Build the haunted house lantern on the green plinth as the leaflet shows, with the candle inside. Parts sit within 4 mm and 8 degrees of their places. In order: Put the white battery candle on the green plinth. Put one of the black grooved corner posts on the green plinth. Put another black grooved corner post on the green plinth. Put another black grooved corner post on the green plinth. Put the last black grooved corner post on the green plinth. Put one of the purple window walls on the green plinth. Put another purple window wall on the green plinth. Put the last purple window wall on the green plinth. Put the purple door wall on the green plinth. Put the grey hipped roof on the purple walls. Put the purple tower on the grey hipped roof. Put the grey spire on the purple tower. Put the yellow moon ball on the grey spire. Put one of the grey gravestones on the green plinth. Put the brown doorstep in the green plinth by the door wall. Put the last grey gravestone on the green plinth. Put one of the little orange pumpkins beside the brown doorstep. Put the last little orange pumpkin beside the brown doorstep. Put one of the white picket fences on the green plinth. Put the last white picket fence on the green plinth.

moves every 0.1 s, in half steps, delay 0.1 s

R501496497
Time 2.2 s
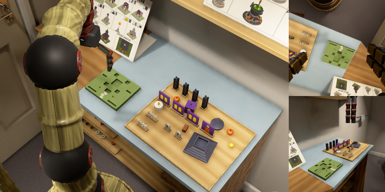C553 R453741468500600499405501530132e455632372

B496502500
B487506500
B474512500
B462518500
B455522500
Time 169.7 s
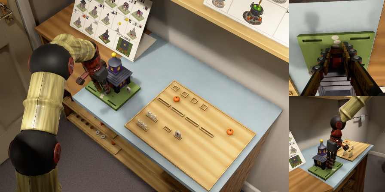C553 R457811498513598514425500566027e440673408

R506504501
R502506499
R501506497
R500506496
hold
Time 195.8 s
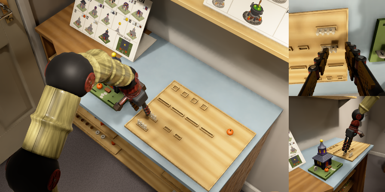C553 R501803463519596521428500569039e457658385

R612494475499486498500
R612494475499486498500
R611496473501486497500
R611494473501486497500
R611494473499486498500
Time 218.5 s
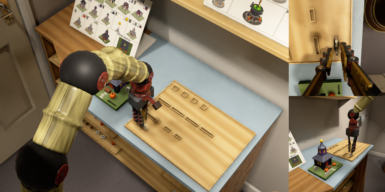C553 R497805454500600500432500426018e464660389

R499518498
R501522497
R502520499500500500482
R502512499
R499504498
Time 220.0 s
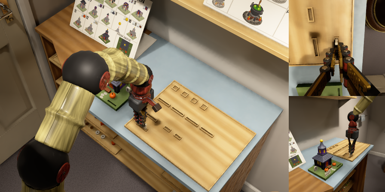C553 R497808455500600500432500426005e464662390

R441474542500498500500
R425488554
R415498563
R412498567501498502500
R416502565
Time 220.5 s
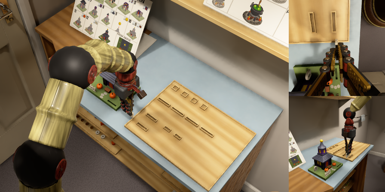C553 R482803466501600499433500426005e456661394

R424504560
R445510551
R466512543
R488512529
R501510516
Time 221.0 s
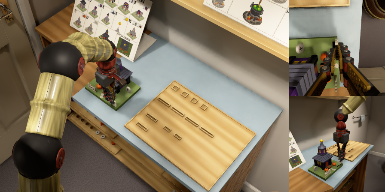C553 R465806482500600499434499425005e448667404

R505506504
hold
R501496497
R501496497500498500500
hold
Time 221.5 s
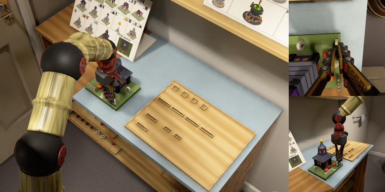C553 R465808484500600500434500425005e449669405

hold
hold
hold
R502494496
hold
hold
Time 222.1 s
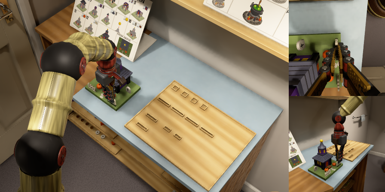C553 R465808484500600499434500425005e449669406

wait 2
R501500497
R501504497
R501508497
R501508497
R501506497
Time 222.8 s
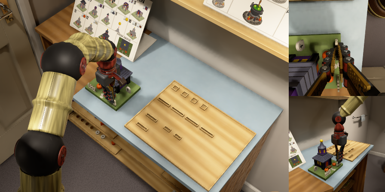C553 R465809484500600499434499425005e449670406

R501506497
R501506497
R501506497
hold
hold
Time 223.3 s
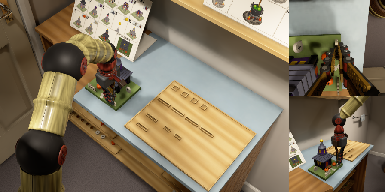C553 R465811484500600499434499425005e449671407

hold
R503498498500500500510
R503498498500500500507
hold
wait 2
R501496497
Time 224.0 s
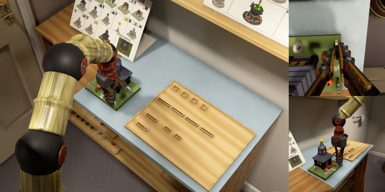C553 R466812484500600499434499425010e449672407

R499486498
R499474498
R495462492
R486460478
R475454464501500502540
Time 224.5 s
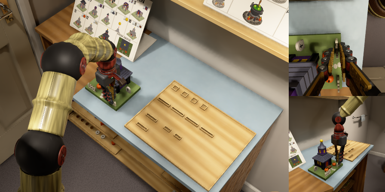C553 R465808484500600499434500425013e448669405

R465448451500500500540
R461448449500500500540
R465456456500500500540
R475468468500500500540
R486480481498500501540
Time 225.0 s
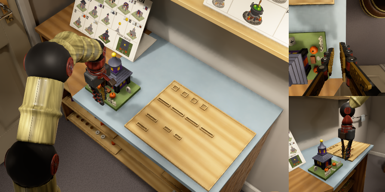C553 R457797474500600501434501425013e443658394

R493488488498500501538
hold
hold
hold
hold
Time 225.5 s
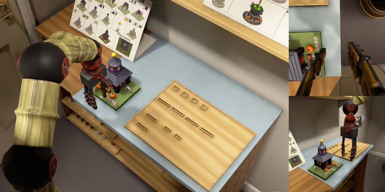C553 R454794471500600500434500425057e442656391

hold
hold
hold
hold
hold
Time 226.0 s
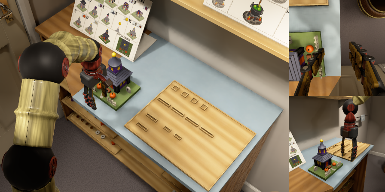C553 R454794471500600500434500425060e442656391

hold
hold
hold
